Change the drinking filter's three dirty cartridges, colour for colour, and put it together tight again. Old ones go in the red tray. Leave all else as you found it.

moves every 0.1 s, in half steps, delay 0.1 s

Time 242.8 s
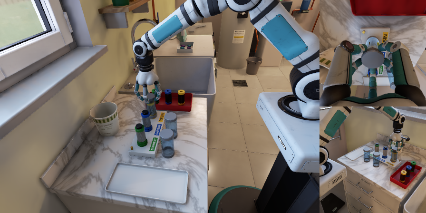C536 R480620438500600500532500405055t500464647i534488647m521529647r479529647l466490647e564511402

R504498500500606500500t500534481i456515469m473463469r525465471l543513470
R502498500500606500500t500532482m474464470
R502498500500606500500i458514470
R502496500500604500500
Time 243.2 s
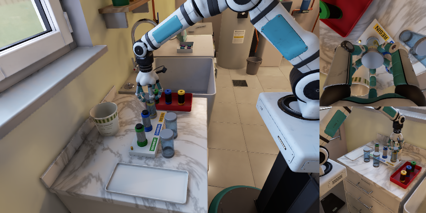C536 R480621438500600500454500411050t500467646i531489646m519526646r481527646l468491646e564511401

R502496500500604500500
R502496500500606500500
R502496500500606500500
R502496500500604500500
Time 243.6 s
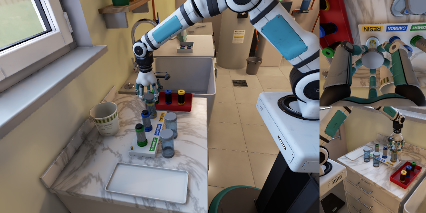C536 R480621438500600500404500471050t500467645i531489646m520526646r481527646l468491646e564511401

R502496500500604500500
R504496500500606500500m474465471l543510471
R504496500500606500500
R504496500500606500500
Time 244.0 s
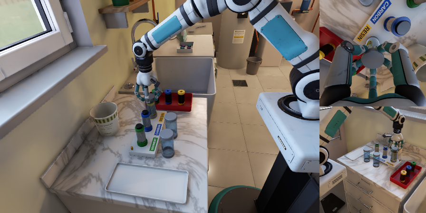C536 R480621438500600500413500549050t500467645i531489646m520526646r481527646l468491646e563512402

R504496500500604500500
R504496500500604500500
R504496500500606500500
R504496500500606500500
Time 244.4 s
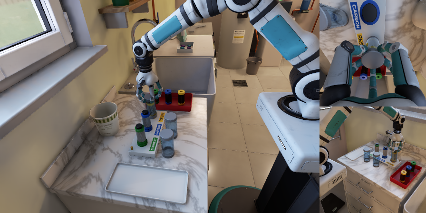C536 R480621438500600500474500597050t500467645i531489646m520526646r481527646l468491646e563512402

R504496500500604500500
R504496500500604500500r523465472
R504496500500606500500
R504496500500606500500
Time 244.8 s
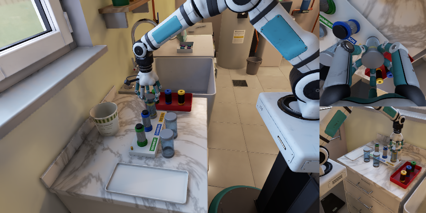C536 R480621438500600500551500586050t500467645i531489646m520526646r481527645l468491646e564512402

R504496500500606500500
R504496500500606500500
R504496500500604500500
R502496500500596500500
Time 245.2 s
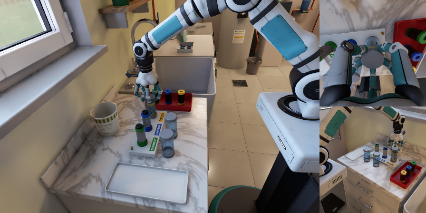C536 R480621438500600500598500522050t500467646i531489646m519526646r481527645l468491646e564511402

R502496498500560500500
R502496498500522500500
hold
hold
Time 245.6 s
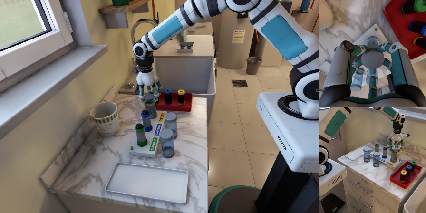C536 R480621438500600500597500475050t500467645i531489646m519526646r481527645l468491646e563512402

hold
hold
R504496500500498500500t500517493i476508489m485480489r513480489l525506489
R504496500500496500500t500499500i499500500m500499500r500499500l501500500
R502496500500496500500i501500500m501500500r500501500l500501500
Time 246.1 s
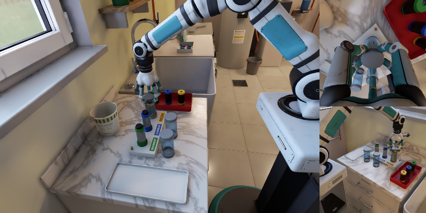C536 R480621438500600500597500476051t500466646i531489646m519527646r480527646l468490646e564512402

R502498500500496500500l500500499
Rt500500499i500500499m500500499r500500499l500500499
R502498500500496500500r500500499
R502498500500482500500t500496500i503499500m502503500r498503500l497499500
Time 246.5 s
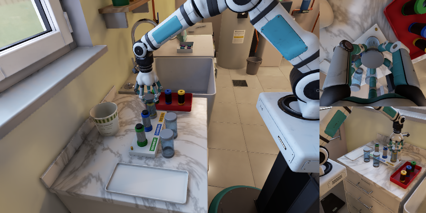C536 R480621438500600500598500479055t500464646i534489646m521528646r479529646l466490646e563512402

R502498500500462500500t500496500l496499500
R502498498500434500500t500497500m502502500l497499500
R504498498500410500500t500499500i503499500m502502500l498499500
R504498500500400500500r499501500
